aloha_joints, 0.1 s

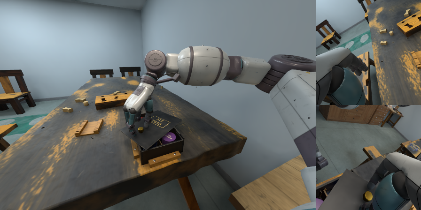R joints -24 118 71 116 138 -71 -57, 556 -185 1077, 0 -1 -100, -26 97 -1, 21, tips 22 30 153, 22 89 155, 9 54 87. L joints 150 58 -74 111 87 -99 53, 649 250 1286, 0 0 -100, -100 0 0, 119, tips 21 14 152, 30 -130 154, 6 -130 154. Torso joints 340. Base. Head -34 24. Camera 239 -52 1324, 76 -51 -41, -56 -83 0
[2.618, 1.008, -1.293, 1.945, 1.526, -1.721, 0.921, 1.00, 0.021, 0.014, 0.152, 0.030, -0.130, 0.154, 0.006, -0.130, 0.154, -0.422, 2.061, 1.238, 2.033, 2.402, -1.237, -0.996, 0.18, 0.022, 0.030, 0.153, 0.022, 0.089, 0.155, 0.009, 0.054, 0.087, 0.340, 0.000, 0.000, 0.000, -0.593, 0.418]

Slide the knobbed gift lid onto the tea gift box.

[2.618, 1.008, -1.293, 1.945, 1.527, -1.721, 0.921, 1.00, 0.021, 0.014, 0.152, 0.030, -0.130, 0.154, 0.006, -0.130, 0.154, -0.421, 2.061, 1.238, 2.034, 2.402, -1.236, -0.995, 0.20, 0.022, 0.029, 0.153, 0.022, 0.091, 0.155, 0.009, 0.054, 0.091, 0.340, 0.000, 0.000, 0.000, -0.593, 0.418]
